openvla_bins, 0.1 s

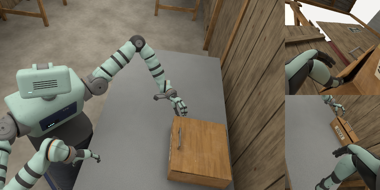R -242 287 951, -5 67 74, 96 -18 23, 81, tips 13 -11 103, 18 89 104, 3 89 105. L 200 101 1157, 29 95 -11, -36 21 91, 40, tips 13 -13 105, 18 -65 105, 4 -66 105. Base. Camera 1049, 5 -67 -74

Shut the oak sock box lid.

128 128 128 128 128 128 255 128 128 128 128 128 128 128 128 128 127 123 132 128 128 128 120 128 128 128 128 128 128 128 128 128 128 128 128
